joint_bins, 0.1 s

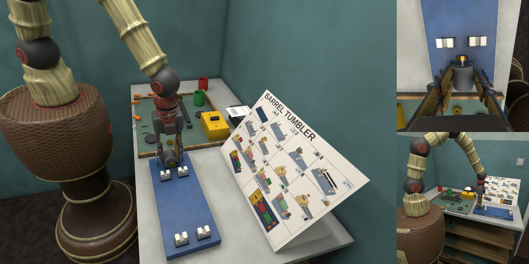R joints 36 16 34 95 0 34 47, 466 -318 71, 1 -1 -100, -99 -13 -1, 41. Torso joints 267. Base. Camera 448 -859 604, 17 77 -62, 98 -18 4

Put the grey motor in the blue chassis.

128 128 128 128 128 127 128 98 128 128 128 128
